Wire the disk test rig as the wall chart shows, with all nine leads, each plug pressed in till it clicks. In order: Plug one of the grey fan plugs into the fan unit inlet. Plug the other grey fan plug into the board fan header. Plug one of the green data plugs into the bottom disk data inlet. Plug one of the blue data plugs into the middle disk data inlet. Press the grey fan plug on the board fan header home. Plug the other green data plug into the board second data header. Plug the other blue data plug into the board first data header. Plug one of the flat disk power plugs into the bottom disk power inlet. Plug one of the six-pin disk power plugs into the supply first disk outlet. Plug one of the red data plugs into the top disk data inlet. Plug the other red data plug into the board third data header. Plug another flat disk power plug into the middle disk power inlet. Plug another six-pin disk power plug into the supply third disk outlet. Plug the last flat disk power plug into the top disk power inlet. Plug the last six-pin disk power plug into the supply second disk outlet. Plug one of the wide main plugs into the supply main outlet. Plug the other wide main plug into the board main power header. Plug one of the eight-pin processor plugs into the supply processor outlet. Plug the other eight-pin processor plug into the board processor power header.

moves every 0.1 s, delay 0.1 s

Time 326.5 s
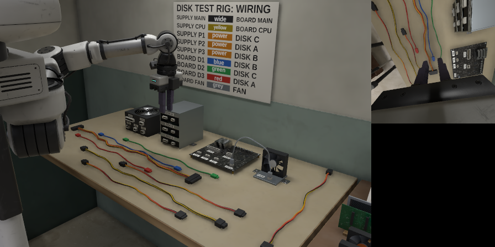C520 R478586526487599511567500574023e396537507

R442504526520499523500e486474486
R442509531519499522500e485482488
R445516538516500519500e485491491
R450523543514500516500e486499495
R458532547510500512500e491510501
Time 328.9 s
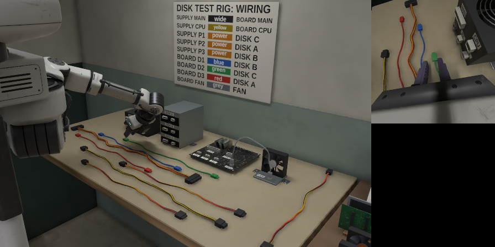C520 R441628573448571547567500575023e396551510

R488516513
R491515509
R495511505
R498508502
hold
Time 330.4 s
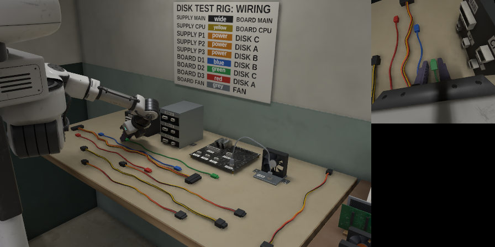C520 R437634578447571547567501574015e395555511

hold
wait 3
R500489500500502500500e497489498
R502475498500505500500e493478495
R506462495500513500500
R512460490500520500500
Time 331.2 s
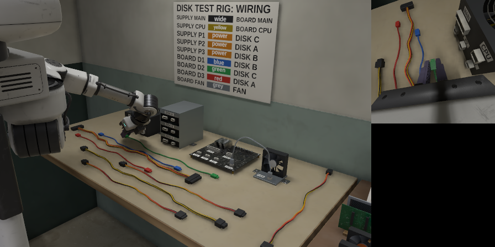C520 R438626577452571551573500568014e392548509

R520464484500527500500
R528472478500532500500
R534483474500534500500e475486485
R536489472500535500500e474498487
R536496472500535500500e477503489
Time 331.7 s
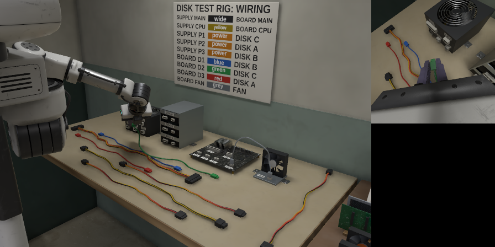C520 R452613566485571569598500521014e380538501

R536501472500535500500
R537507472500535500500
R537511473499535500500
R536518476499535500500
R534524479499534499500
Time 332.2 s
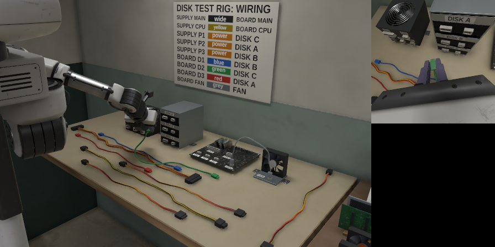C520 R470617552526571565593501462014e372540498

R530530487500529499500
R525532497500523499500
R519528505500514500500
R514519509499507500500
R507509507
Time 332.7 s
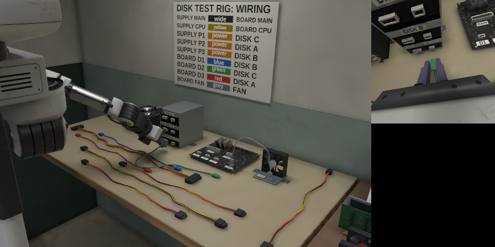C520 R481630550547571552574500433014e374548501

R502503503500501500500
hold
hold
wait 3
R505500505
R510500509
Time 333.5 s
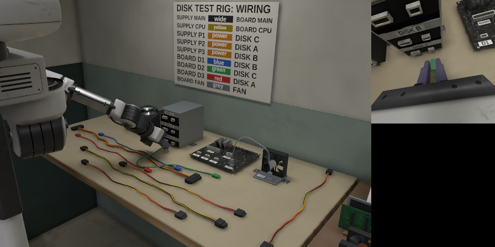C520 R482631551548571552574500432014e376548502

R511500510499500499500
R508500508
R505500507
R505500506
R505500506
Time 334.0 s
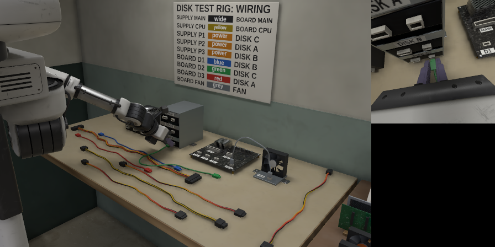C520 R486631555549571551574499432014e380548504

R505500506
R506501507501500500500
R506501507
R506501507
R504501505
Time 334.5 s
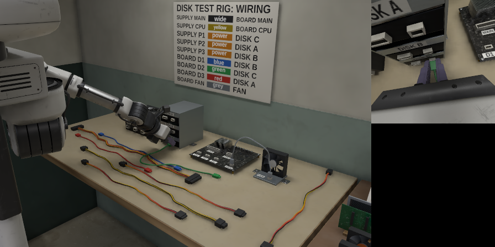C520 R487631557548571551574499432014e382547505

R502501503
R501500501
R500500500
hold
hold
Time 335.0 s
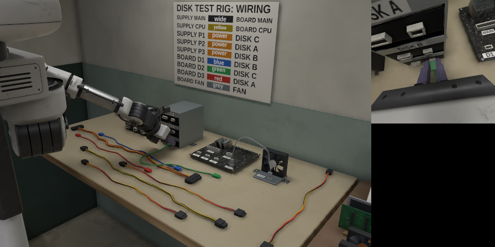C520 R487631556548571552574499432014e381548504

R501500500500500500510
R501500500500500500509
hold
hold
hold
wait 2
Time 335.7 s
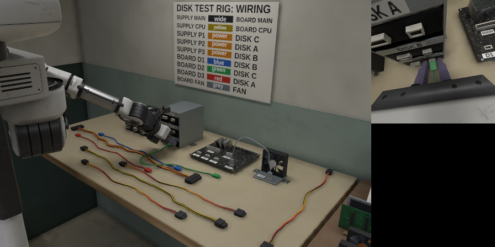C520 R488631556548571552574499432023e381548505

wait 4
R494491494
R488481487500498500500
R482472481500492500500
R480472478500485500500
R482478479500475500500
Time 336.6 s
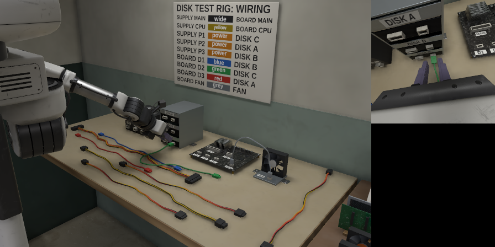C520 R481621550543571556580499440023e375542500

R487485481500468500500
R492491483500464500500
R494494484500463500500
R496496484500463500500e547504520
R496497485500462500500
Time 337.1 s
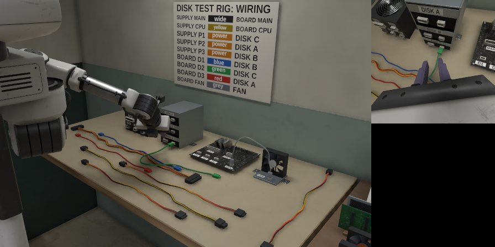C520 R476616541505571570600499494023e388543506

R498497486500462500500
R499498486499462500500e549512514
R500499486499463501500e552497508
R500499486500463501500e553482502
R500499486500463501500e551476497
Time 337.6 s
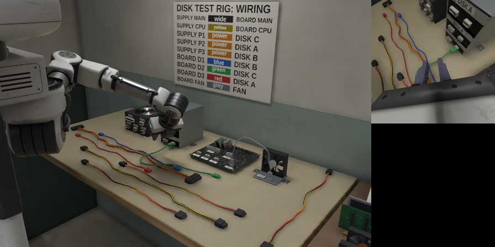C520 R475615535462571559584499554023e413543511

R500499487500463500500e545481495
R501499488500463500500e537492496
R501499488500463500500e532496496
R502500488499463500500e525499497
R502500489499463500500e522498496
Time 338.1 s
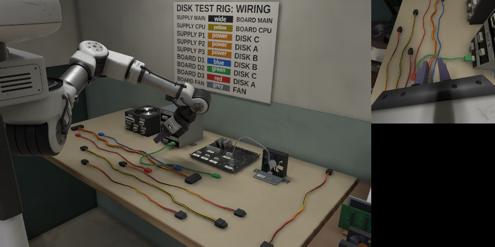C520 R475615528434570525534499594023e431538509

R502500489499464499500e517499497
R502500490500464500500e510504499
R502500490500464500500
R503501490500463500500
R503501491500463500500
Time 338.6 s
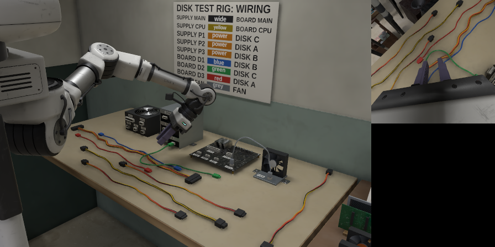C520 R477615523432571481472499596023e435542509

R503501492500464500500e490510504
R503502492499464499500e486507504
R503501493500464499500e481505504
R504502493500463499500e476505504
R504502493500463500500e470507504
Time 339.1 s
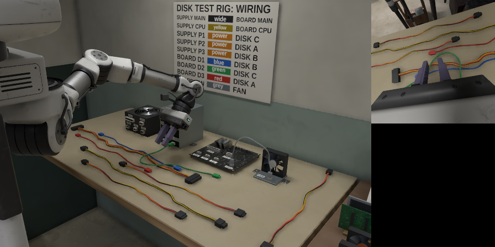C520 R479615519457571445421500561023e427546512

R504502493499463500500
R505502494499464500500
R505502495500464499500
R506504496500463499500e454508498
R506504496500463499500e447519496
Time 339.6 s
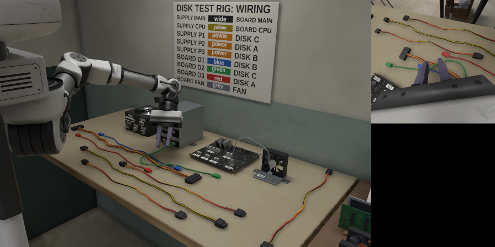C520 R481617516498571430400500503023e408548512

R507505497499463500500e445528493
R507506499500463499500e449521490
R508508501500464499500e455509487
R508509503500468499500e466501488
R508511504500473500500e475499490
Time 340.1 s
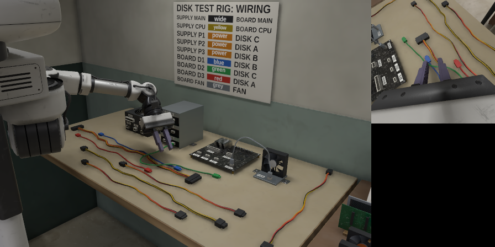C520 R485620516539571441417500444023e385556507

R506514504500481500500e484500493
R504514504500488500500e491502496
R502509502500494500500e495504498
Re497503499
hold
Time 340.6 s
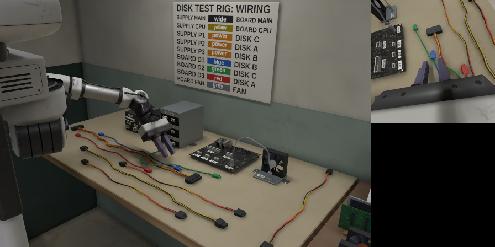C520 R487625517550571450430500429023e381557506

R500500500
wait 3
R505502495500500500484
R511504489
R517506483500499499500e507499503
R519507481
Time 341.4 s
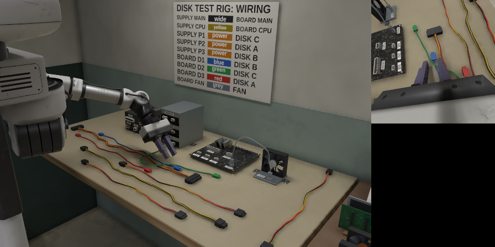C520 R490626514550571450430500429012e382557506

R519509480
R518512481
R514514486
R510513491
R505510496
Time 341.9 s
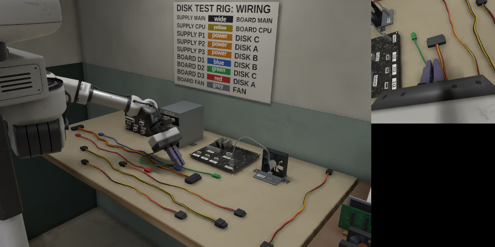C520 R498631506551570450430500428005e387559508

R502507498
R500504500
hold
hold
R500501500501500500522
hold
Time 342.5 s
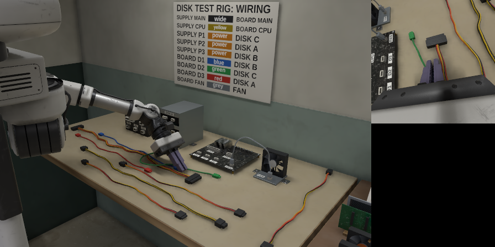C520 R499634505551570450430500428005e388560509

hold
hold
hold
hold
hold
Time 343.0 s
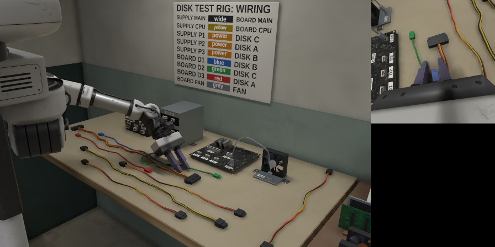C520 R499634505551571451430501428027e388560509

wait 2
R500501500
R501501501
hold
R502501502
hold
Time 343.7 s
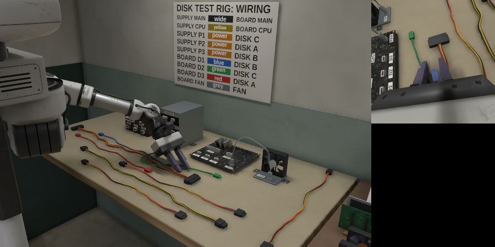C520 R499634505551571451430500428027e388560509

hold
hold
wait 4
R497501503
R494501506
R491501509e495498498
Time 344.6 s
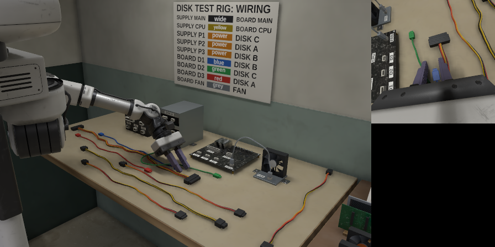C520 R499634506551570451430501428027e388561509

R490501510
R490501510
R491501509501500501500
R493502506
R496503502
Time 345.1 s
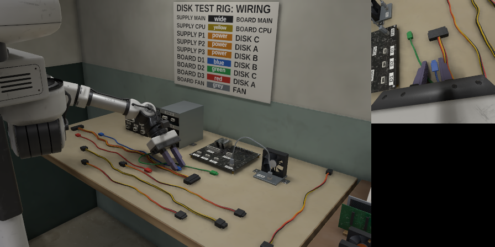C520 R495634510552570451431500428027e385561508

hold
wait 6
R498503500501500501473
hold
hold
hold
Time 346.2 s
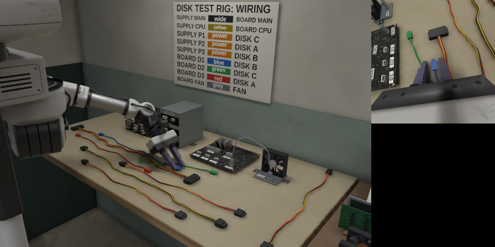C520 R494634509551570451431500428015e385561508

hold
hold
R500503502501500500500
hold
hold
R496496493501502500500
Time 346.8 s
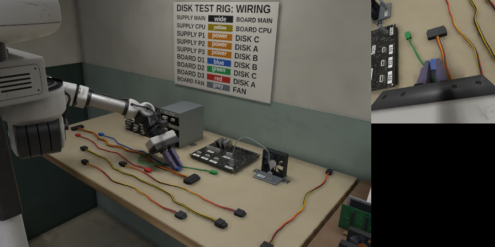C520 R494634509551570450431500428014e385561508

R491489483500506500500
R483484469500512500500e488486494
R474483462500517500500e487486493
R464477464500522500500e484485491
R457469474500526501500e485486491
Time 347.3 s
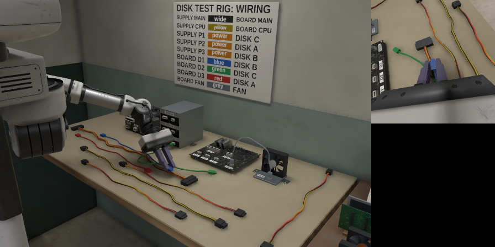C520 R484626496540571441417501445014e379555504

R454461487500529501500e489482492
R453457498499529501500e493480493
R454454505499529501500e497478494
R455454509499528501500e500478495
R460458509500525501500e500480495
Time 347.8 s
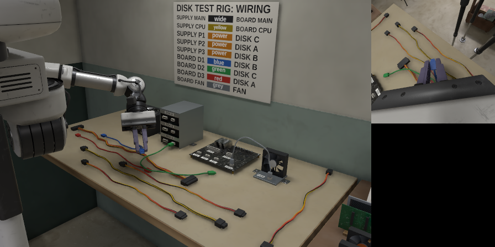C520 R461606495508571430401501489014e375545501

R466464509500521500500e500482495
R475474506500516500500
R482482503499511501500
R491491501
R497496500
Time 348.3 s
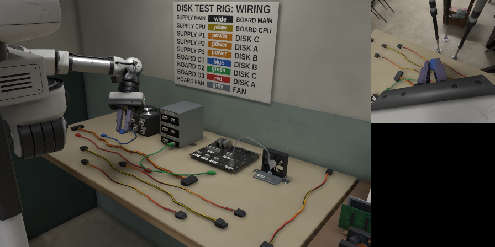C520 R449594498491571430401500513014e374539499

hold
hold
hold
R499498502500506500500
R498496504500513500500
R498494506500521500500
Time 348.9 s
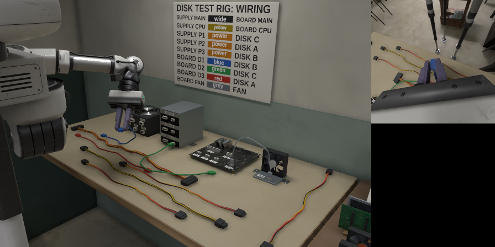C520 R449592498485571431402500521014e376540500

R498494508500526500500
R498493509501532500500e530491511
R498492510501535500500e536471505
R498492510501537501500e539456498
R498493511500537501500e537456493
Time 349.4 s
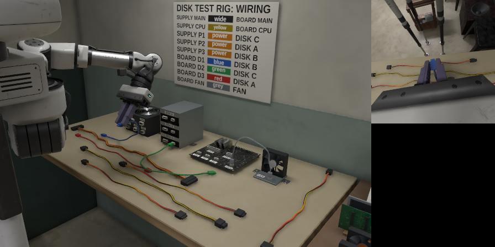C520 R448589503452571448427500568014e392531503

R498494512500537500500e531464492
R499494512500537500500e523473492
R499494512501537500500e516481493
R500496512501537500500e510487494
R501497513501536500500e504492496
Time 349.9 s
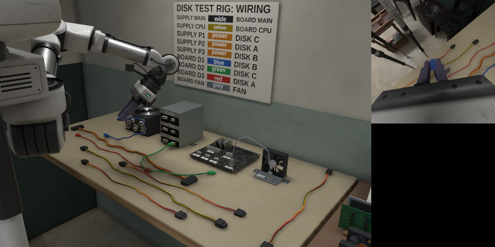C520 R447586509431571487482500598014e403518500

R502498514500536501500e500495497
R503499515500537501500e495496497
R503501515500537500500e491496495
R504502515501537500500
R505503516501536500500e480507499
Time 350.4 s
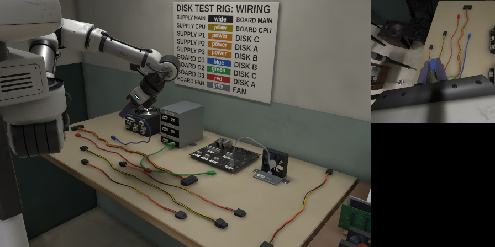C520 R449586516436571531544500590014e400516498

R507505517500536500500e474515502
R508507518500536500500e470517501
R508508518500537501500e466524501
R510509519501537500500e463523497
R512512520501537500500e461522493
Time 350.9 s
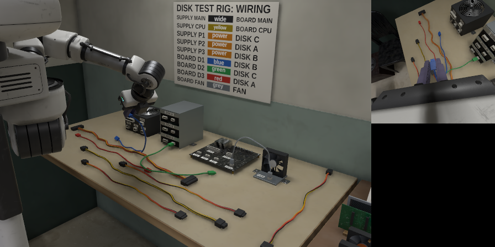C520 R453590525467570563588500547014e385526498

R513514520501536500500e459531493
R516517521500536500500e458533491
R518520522500536500500e462530488
R523525524500536500500e470525489
R527530523500535500500
